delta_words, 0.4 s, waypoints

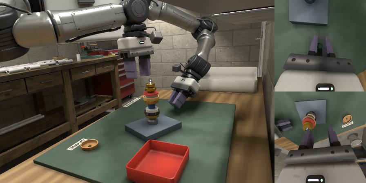R -4 93 585, 3 100 -3, -73 0 -68, 44. L 126 240 724, -61 71 -35, -50 0 87, 18. Base. Camera 306, -2 25 97, 100 8 0

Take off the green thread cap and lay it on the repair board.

R right 23 down 1 away 20 tipaway 2 cw 51 L up 1 close 18 B500500500
